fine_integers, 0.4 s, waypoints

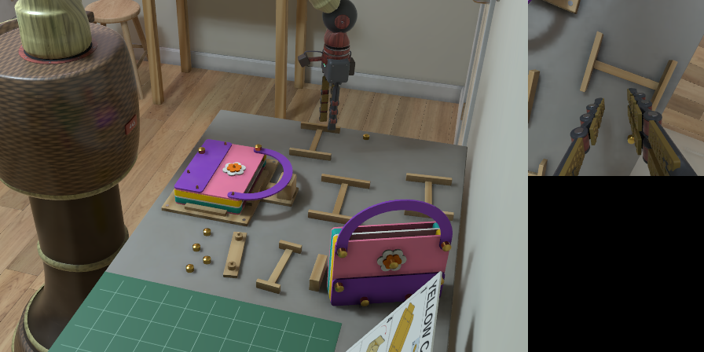R 664 215 88, -2 -2 -100, -40 92 -1, 34. Base. Camera 926 -1307 973, -23 79 -57, 96 28 0
66391,21459,8781,6329,-30522,175,3397,0,0,0

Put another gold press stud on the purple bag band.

75231,28458,6287,7933,-30263,186,3397,6,-8,0
